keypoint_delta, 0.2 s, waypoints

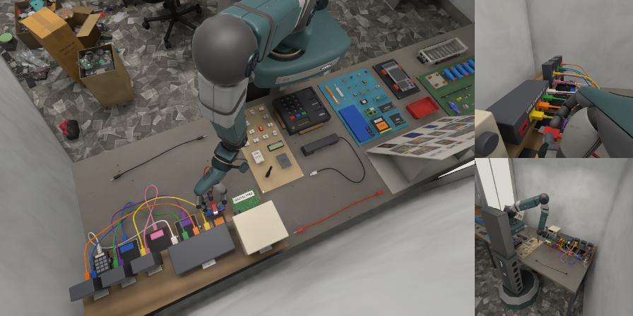R -52 763 135, 20 70 -68, -94 -5 -33, 6, tips 18 29 110, 18 54 110, 7 45 63. Base. Camera 1690, 3 93 38, 100 -3 0

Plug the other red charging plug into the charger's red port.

R501507473499500501510500503t499518486i507475478m500500500
